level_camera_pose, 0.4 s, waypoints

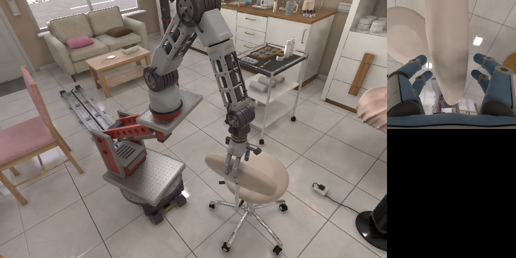R 133 733 642, 0 100 -1, -56 0 -83, 90, tips 18 -55 146, 18 51 146, -18 51 146, -18 -51 146. Base. Camera 1594, -4 63 77, 100 7 0
R533683411500600499444500417090t500500500i500500500m500500500r500500500 B500500500

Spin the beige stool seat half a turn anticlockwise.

R534684411500600500444500417075t500507500i500491500m500491500r500509500 B499500500
